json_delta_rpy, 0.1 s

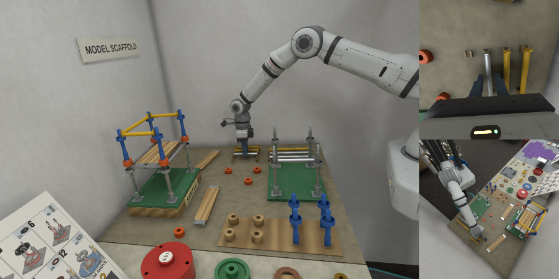R 702 -117 830, 0 0 -100, 27 -96 0, 26. Base. Camera 263 864 1317, 50 -79 -35, -86 -49 -14

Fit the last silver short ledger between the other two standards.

{"arm": {"position": {"x": 0.2, "y": 0.1, "z": -1.0}}}
